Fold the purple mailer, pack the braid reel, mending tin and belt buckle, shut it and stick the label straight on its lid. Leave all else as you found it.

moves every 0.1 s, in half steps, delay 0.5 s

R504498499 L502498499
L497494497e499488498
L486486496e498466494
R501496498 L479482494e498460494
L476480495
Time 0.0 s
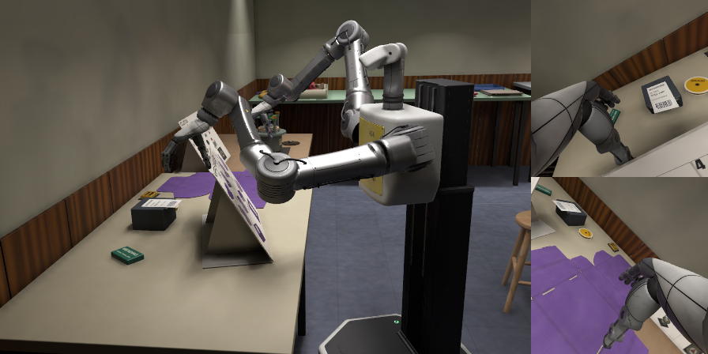C516 R486604757500600500401500484104t509490633i525612635m507613635r489613631e585508758 L438596618500600500599500516104t509510633i525388635m507387635r489387631e504589556

L482484495
L493492496
hold
L503498497
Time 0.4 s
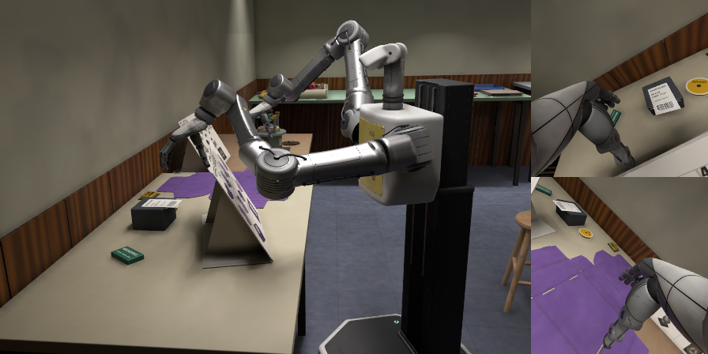C516 R486604757500600500401500484104t509490633i525612635m507613635r489613631e585508758 L435594617501600500599500516104t509510633i525388635m507387635r489387631e504584555

hold
hold
hold
L506496498
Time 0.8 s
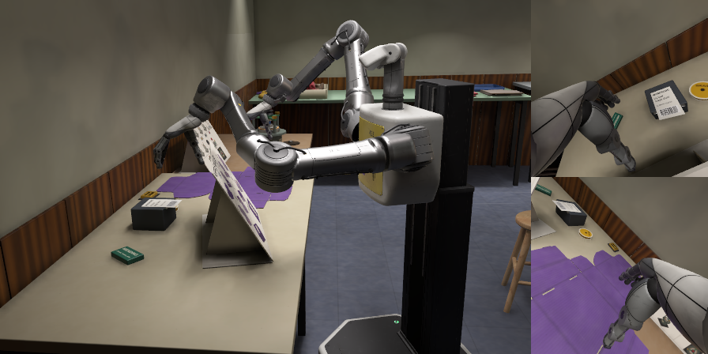C516 R486604757500600500401500484104t509490633i525612635m507613635r489613631e585508758 L433592617501600500599500516104t509510633i525388635m507387635r489387631e504582556

hold
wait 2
L501498498
R502492499e494496502 L501492498e499494502
R504480499e494484502 L503480497e499484502
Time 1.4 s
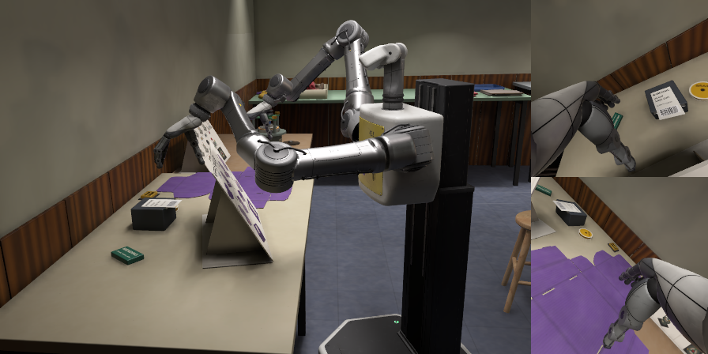C516 R486604757500600500401500484104t509490633i525612635m507613635r489613631e585508758 L433592617500600500599500516104t509510633i525388635m507387635r489387631e504582555

R504466499e494470502 L503466497e501470502
R503454497e494460502 L504456499e499460502
R503446497e495454497 L504448499e499452504
R502444499e496452495 L502444499e499450504
R502450499e496456499 L501448498e499452504
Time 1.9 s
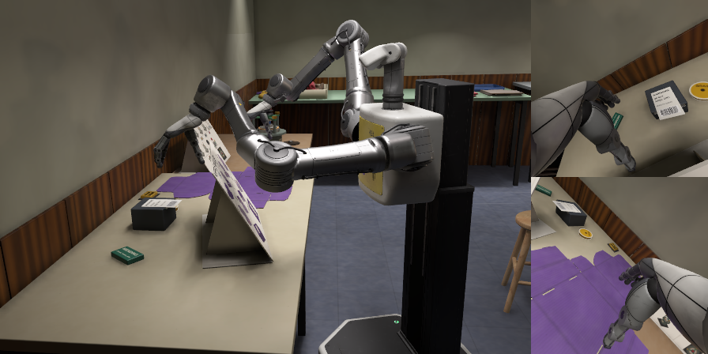C516 R486602757500600500401500484104t509490633i525612635m507613635r489613631e585506758 L433591617500600500599500516104t509510633i525388635m507387635r489387631e504581555

R502454499e494458502 L501454498e499456502
R501454498e494458502 L504456499e499458502
R504456499e494458502 L504456499e501460502
R504456499e494458502 L503456497e499458502
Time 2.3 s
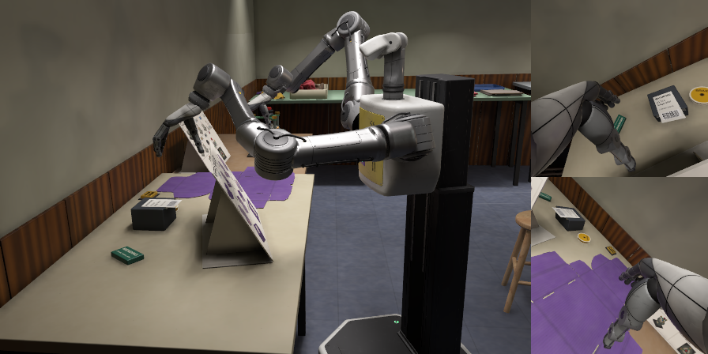C516 R486592757500600500401500484104t509490633i525612635m507613635r489613631e585497757 L433581617500600500599500516104t509510633i525388635m507387635r489387631e504571556

R504454499e494458502 L503454497e499456502
R501456498e493460504 L503456497e499458502
R501456498e493460504 L502456499e499458502
R504458499e492458502 L502458499e499458502
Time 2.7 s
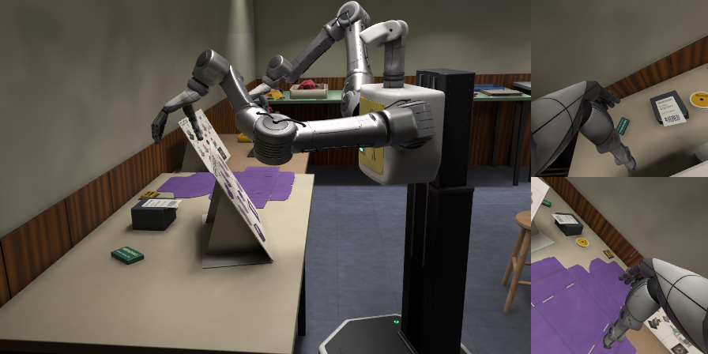C516 R486583757500600500401500484104t509490633i525612635m507613635r489613631e585488757 L433572617500600500599500516104t509510633i525388635m507387635r489387631e504562556

R504456499e494456502 L504456499e499458502
R503454497e494458502 L503454497e499458502
R503454497e494458502 L503454497e499458502
R504456499e494458502 L503456497e499458502
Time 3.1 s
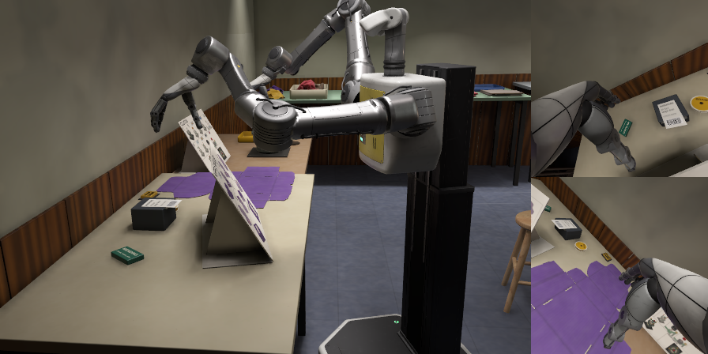C516 R486575757500600500401500484104t509490633i525612635m507613635r489613631e585479757 L433563617500600500599500516104t509510633i525388635m507387635r489387631e504554556

R502460499e491460505 L504460499e501460502
R501466498e490464509 L502468499e500464500
R503478497e490476509 L502480499
hold
